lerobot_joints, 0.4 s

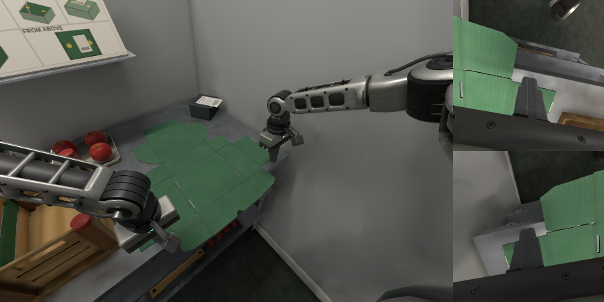R joints 95 37 -123 78 102 -68 8, 496 -263 49, -10 -5 -99, -46 89 0, 0. L joints 97 31 -125 127 -105 62 -54, 298 111 48, 0 0 -100, -46 89 0, 0. Torso joints 473. Base. Head -11 45. Camera 120 -16 499, 70 -14 -70, -20 -98 0
{"right_j1.pos": 95.0, "right_j2.pos": 37.3, "right_j3.pos": -122.5, "right_j4.pos": 77.5, "right_j5.pos": 102.3, "right_j6.pos": -68.4, "right_j7.pos": 8.3, "right_grip.pos": 0, "left_j1.pos": 97.3, "left_j2.pos": 31.2, "left_j3.pos": -125.1, "left_j4.pos": 127.2, "left_j5.pos": -105.1, "left_j6.pos": 61.5, "left_j7.pos": -54.3, "left_grip.pos": 0, "t1.pos": 473.0, "forward.pos": 0.0, "left.pos": 0.0, "turn_left.pos": 0.0, "pan.pos": -11.5, "tilt.pos": 44.7}

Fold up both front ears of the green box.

{"right_j1.pos": 91.3, "right_j2.pos": 36.0, "right_j3.pos": -122.5, "right_j4.pos": 75.6, "right_j5.pos": 101.0, "right_j6.pos": -65.8, "right_j7.pos": 8.6, "right_grip.pos": 0, "left_j1.pos": 93.2, "left_j2.pos": 29.3, "left_j3.pos": -126.4, "left_j4.pos": 123.8, "left_j5.pos": -108.9, "left_j6.pos": 60.0, "left_j7.pos": -53.5, "left_grip.pos": 0, "t1.pos": 473.1, "forward.pos": 0.0, "left.pos": 0.0, "turn_left.pos": 0.0, "pan.pos": -11.5, "tilt.pos": 44.6}
